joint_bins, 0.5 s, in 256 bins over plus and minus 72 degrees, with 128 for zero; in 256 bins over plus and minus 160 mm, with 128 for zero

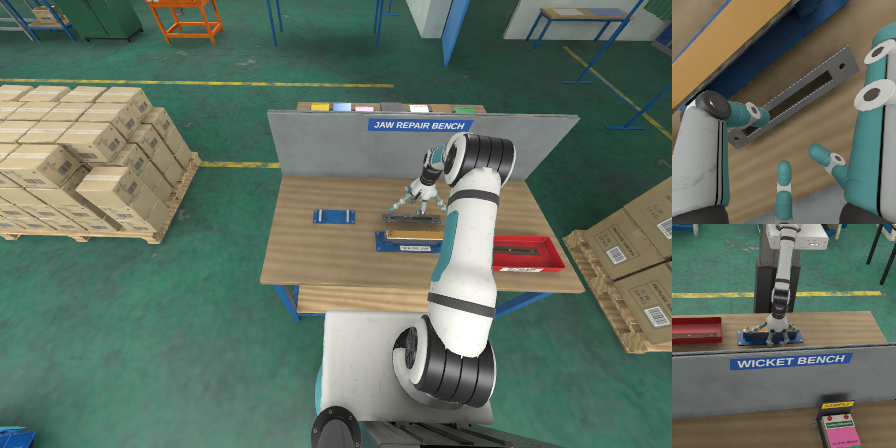R joints 13 59 75 0 46 -13, 683 -146 115, 0 0 -100, 100 -1 0, 59, tips 0 -37 139, 113 -36 129, 22 30 139, -22 30 139, -113 -37 129. Torso joints 869. Base. Camera 15 188 944, 56 1 -83, 3 -100 0

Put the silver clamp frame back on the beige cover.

128 140 122 128 122 128 95 128 128 128 128 128 128 128 128 128 128 128 128 128 128 128 128 128 128 128
